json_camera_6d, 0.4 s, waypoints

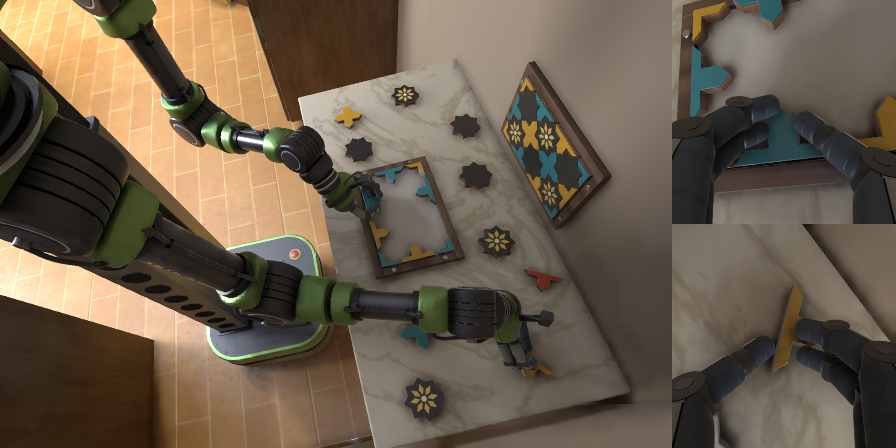R 372 251 729, 57 71 40, -39 67 -63, 15, tips 0 -16 144, 12 16 146, -12 16 146. L 95 -58 906, 73 12 68, 5 97 -23, 14, tips 0 16 145, 12 -12 145, -12 -18 147. Camera 1670, -12 -44 -89
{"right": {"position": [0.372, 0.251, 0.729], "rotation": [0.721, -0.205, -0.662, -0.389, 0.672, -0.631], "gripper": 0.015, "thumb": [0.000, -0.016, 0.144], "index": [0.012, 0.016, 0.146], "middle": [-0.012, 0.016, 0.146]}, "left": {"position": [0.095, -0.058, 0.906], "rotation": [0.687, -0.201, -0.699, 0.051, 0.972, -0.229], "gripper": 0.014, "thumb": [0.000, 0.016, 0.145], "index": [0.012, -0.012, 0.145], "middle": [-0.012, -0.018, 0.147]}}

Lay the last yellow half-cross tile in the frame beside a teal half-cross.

{"right": {"position": [0.373, 0.254, 0.734], "rotation": [0.720, -0.206, -0.663, -0.389, 0.672, -0.631], "gripper": 0.019, "thumb": [0.000, -0.019, 0.146], "index": [0.012, 0.018, 0.146], "middle": [-0.012, 0.018, 0.147]}, "left": {"position": [0.095, -0.054, 0.914], "rotation": [0.686, -0.201, -0.699, 0.050, 0.972, -0.230], "gripper": 0.000, "thumb": [0.000, 0.011, 0.143], "index": [0.012, -0.011, 0.145], "middle": [-0.012, -0.010, 0.144]}}
